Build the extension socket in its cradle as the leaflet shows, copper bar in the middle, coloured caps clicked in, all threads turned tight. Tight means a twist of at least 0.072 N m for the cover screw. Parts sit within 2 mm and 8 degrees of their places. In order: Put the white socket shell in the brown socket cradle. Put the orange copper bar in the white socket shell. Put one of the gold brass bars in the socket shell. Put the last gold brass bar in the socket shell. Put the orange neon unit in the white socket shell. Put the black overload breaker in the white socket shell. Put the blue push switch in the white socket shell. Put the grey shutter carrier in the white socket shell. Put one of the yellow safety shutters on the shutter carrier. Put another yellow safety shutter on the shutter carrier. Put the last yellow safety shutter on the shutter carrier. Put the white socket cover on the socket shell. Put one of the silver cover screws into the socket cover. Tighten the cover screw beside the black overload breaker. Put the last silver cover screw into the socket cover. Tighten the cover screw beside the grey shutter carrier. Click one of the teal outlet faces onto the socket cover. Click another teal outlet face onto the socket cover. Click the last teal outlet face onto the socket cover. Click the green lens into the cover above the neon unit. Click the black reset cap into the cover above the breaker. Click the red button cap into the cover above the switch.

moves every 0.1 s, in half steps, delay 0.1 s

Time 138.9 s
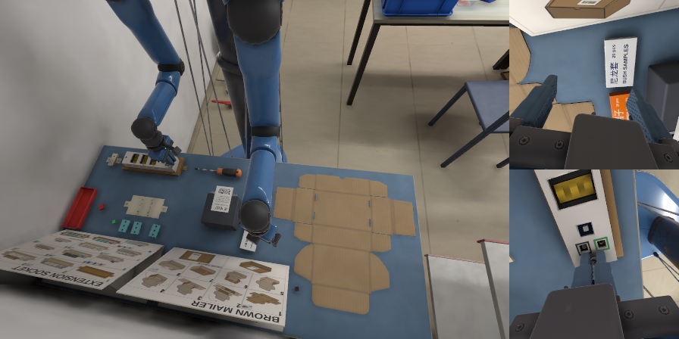C563 R391718370500600500545500589008e399667449 L483706292500600500413500550094e490669368

R500500500500618500500
R500500500500618500500
R500500500498612501500
R500500500498570501500
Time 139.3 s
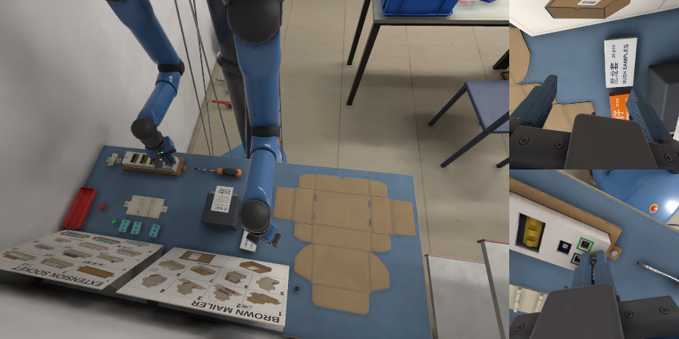C563 R391718370500600500597500523008e399667449 L483706292500600500413500550094e490669368

R500500500500524500500
hold
hold
R500500500500500500506
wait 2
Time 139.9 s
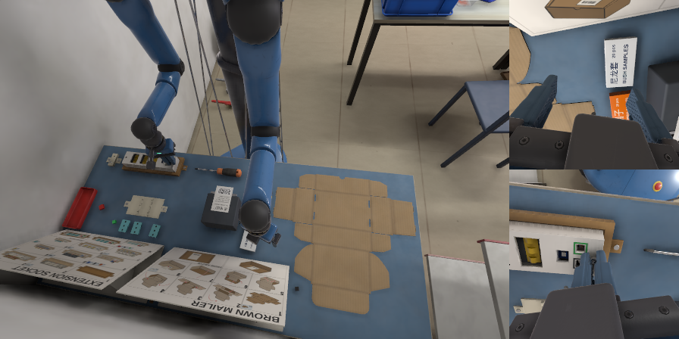C563 R391718370500600500599500512008e399667449 L483706292500600500413500550094e490669369

hold
hold
hold
R501500502500472500500
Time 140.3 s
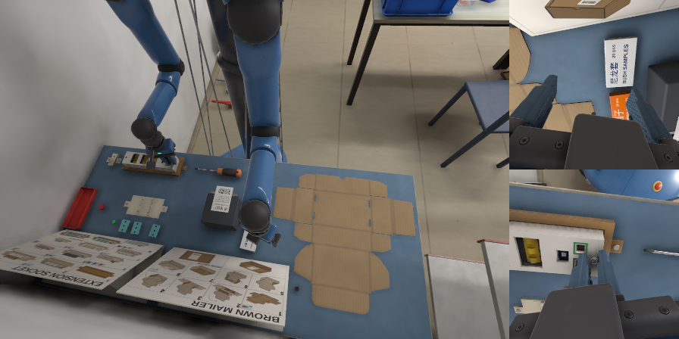C563 R391718370500600500599500512014e399667449 L483706292500600500413500550094e490669369

R501500502500426500500
R500500500500394500500
R500498500500382500500
R500498500500380500500
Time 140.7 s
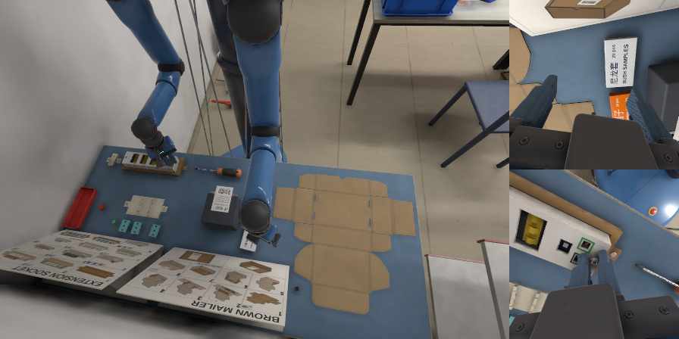C563 R391718370500600500576500565014e399667450 L483706292500600500413500550094e490669369

R500500500500382500500
R500500500500382500500
R500500500500382500500
R500500500500382500500
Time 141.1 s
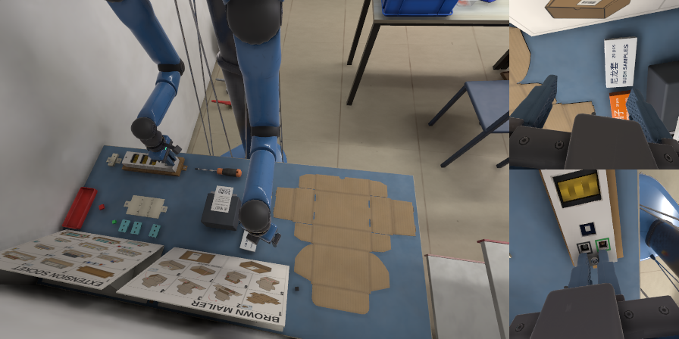C563 R391718370500600500496500600014e399667450 L483706292500600500413500550094e490669369

R500500500500382500500
R500500500501380502500
R500500500501380502500
R500500500500382500500
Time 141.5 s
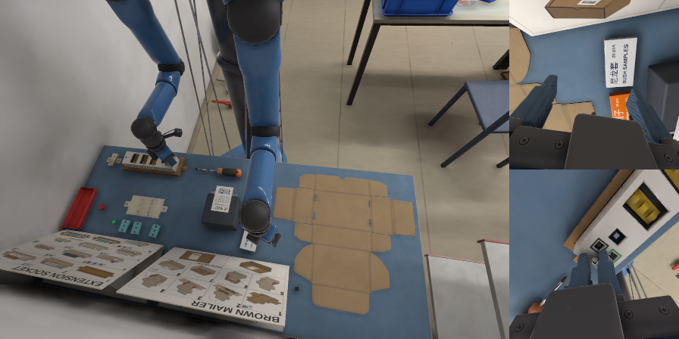C563 R391718370500600500419500559014e399667450 L483706292500600500413500550094e490669369

R500498500500382500500
R501498502500382500500
R501500502500382500500
R500500500501382502500
